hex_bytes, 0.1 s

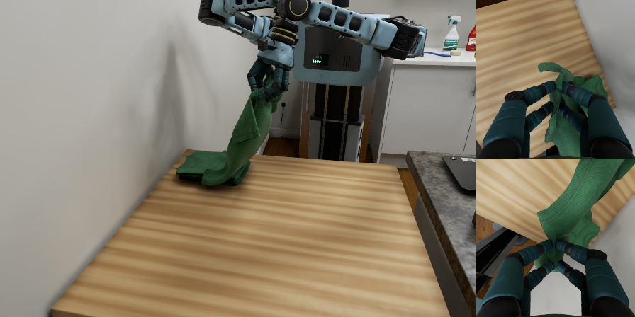R 102 243 1096, -16 99 -1, -93 -15 -34, 1, tips 18 -10 129, 19 7 128, -19 7 128, -19 -8 129. L 57 253 906, -34 93 -17, -78 -17 61, 0, tips 18 9 128, 19 -6 128, -19 -8 129, -19 7 128. Base. Camera 1425, -1 43 90, 100 2 0

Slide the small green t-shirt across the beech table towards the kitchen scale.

7EE83C7827E47FC83BFFF80080080080080080080080080080080080084783878D7F282D7E0FFF800800800800800800800800800800800800800800800
